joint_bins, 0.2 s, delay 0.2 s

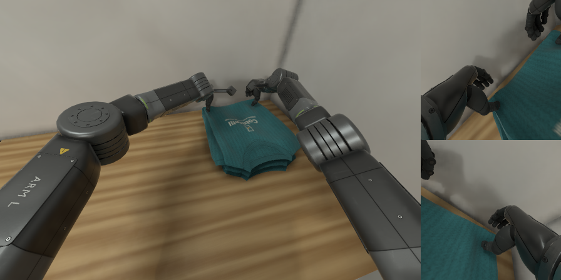R joints 94 6 -41 10 59 -40 -22, 840 -196 76, 29 8 -95, 92 25 30, 46, tips 15 16 124, 21 77 125, 4 76 125, -13 77 122, -28 79 109. L joints 102 2 -101 43 56 -45 57, 787 5 81, 30 -2 -95, -95 7 -30, 47, tips 15 -15 124, 21 -78 125, 4 -77 125, -13 -75 122, -28 -78 109. Torso joints 181. Base. Head 0 35. Camera 168 -1 465, 71 0 -70, 0 -100 0

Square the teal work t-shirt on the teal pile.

128 128 128 129 128 128 128 124 128 128 128 128 128 128 128 128 128 128 128 128 128 128 128 128 128 128 127 128 128 127 123 128 128 128 128 128 128 128 128 128 128 128 128 128 128 128 128 128 128 128 128 128
